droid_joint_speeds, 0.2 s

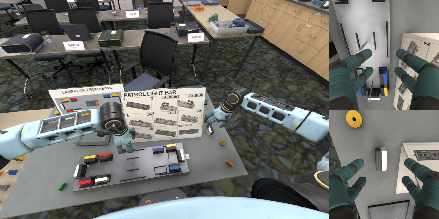R joints 43 69 -63 98 79 -71 -62, 436 -338 939, 0 15 -99, 4 99 15, 66, tips 19 -41 131, 19 41 131, -19 41 131, -19 -41 131. L joints 68 45 -88 122 -111 87 75, 363 117 1000, 0 0 -100, 100 -6 0, 39, tips 19 28 131, 19 -28 131, -19 -28 131, -19 28 131. Torso joints 840. Base. Camera 128 -13 1532, 60 -9 -79, -15 -99 0

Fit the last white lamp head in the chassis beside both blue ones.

[0.00, -0.06, -0.10, -0.10, -0.03, 0.11, -0.03, 0.40, 0.000, 0.000, 0.000, 0.000, 0.000, 0.000, 0.000, 0.000, 0.000, 0.000, 0.000, 0.000, 0.00, 0.00, 0.00, 0.00, 0.00, 0.00, 0.00, 0.65, 0.000, 0.000, 0.000, 0.000, 0.000, 0.000, 0.000, 0.000, 0.000, 0.000, 0.000, 0.000, 0.000, 0.000, 0.000, 0.00]
